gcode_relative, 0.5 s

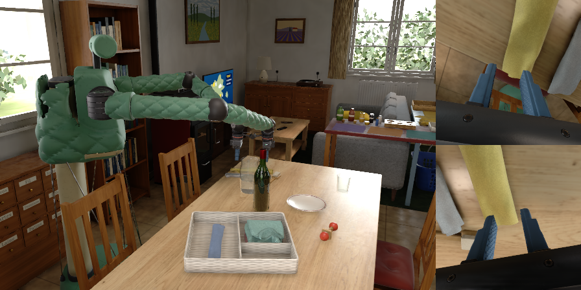R 991 -126 82, 0 1 -100, 43 90 0, 33. L 832 -50 81, -1 0 -100, -43 -91 0, 33. Base. Camera 171 -2037 811, 25 92 -30, 97 -26 0

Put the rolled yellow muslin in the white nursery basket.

T1 G91 G1 X2.4 Y-1.0 Z-7.3 A-0.3 B0.0 C0.0 S32.6
T2 G91 G1 X1.9 Y-0.9 Z-7.2 A-0.1 B-0.3 C0.0 S32.7
